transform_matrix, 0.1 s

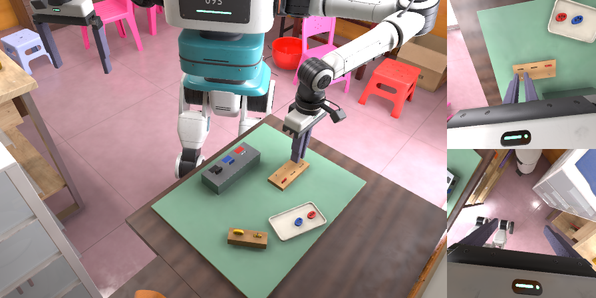R 390 -297 270, 0 0 -100, 0 -100 0, 128. L 398 285 55, 0 0 -100, 84 -55 0, 14. Base. Camera 1078 211 728, -70 -14 -70, -19 98 0
right matrix: 1.000 -0.001 0.001 0.390 -0.001 -1.000 0.000 -0.297 0.001 0.000 -1.000 0.270; gripper: 0.128
left matrix: 0.549 0.836 0.004 0.398 0.836 -0.549 0.001 0.285 0.003 0.002 -1.000 0.055; gripper: 0.014
base: 0.000 0.000 0.000

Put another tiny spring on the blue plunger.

left matrix: 0.549 0.836 0.003 0.398 0.836 -0.549 0.003 0.285 0.004 0.000 -1.000 0.052
